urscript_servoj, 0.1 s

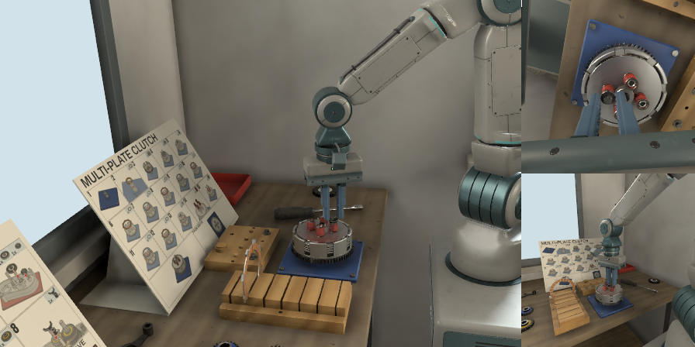R joints -57 -3 -43 130 -3 52 -96, 374 67 933, 0 -1 -100, 93 37 -1, 18. Torso joints 412. Base. Camera 230 1056 1402, 27 -90 -35, -96 -26 -6
servoj([-0.9890, -0.0530, -0.7535, 2.2756, -0.0551, 0.9111, -1.6774])
rq_move(214)
set_torso([0.412])
set_base([0.000, 0.000, 0.0000])

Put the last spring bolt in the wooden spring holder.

servoj([-0.9872, -0.0515, -0.7518, 2.2749, -0.0539, 0.9112, -1.6542])
rq_move(255)
set_base([0.000, 0.000, 0.0003])
